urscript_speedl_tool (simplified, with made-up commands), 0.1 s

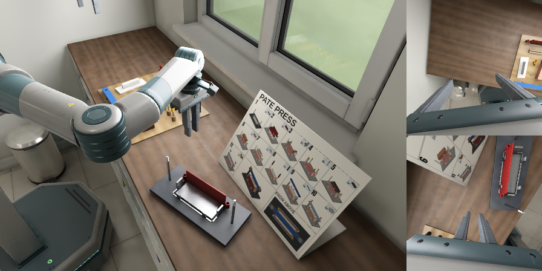R -39 661 743, 0 100 0, -70 0 -72, 24. L -557 503 1463, 0 100 0, 76 0 -65, 128. Base. Camera 795, 0 68 73, 100 0 0

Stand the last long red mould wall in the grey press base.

right: speedl(in_tool([-0.234, -0.135, -0.006, 0.01, -0.01, 0.13]), a=5)
right: rq_move(207)
left: speedl(in_tool([0.000, 0.000, 0.000, 0.00, 0.00, 0.00]), a=5)
left: rq_move(0)
set_base([0.000, 0.000, 0.00])
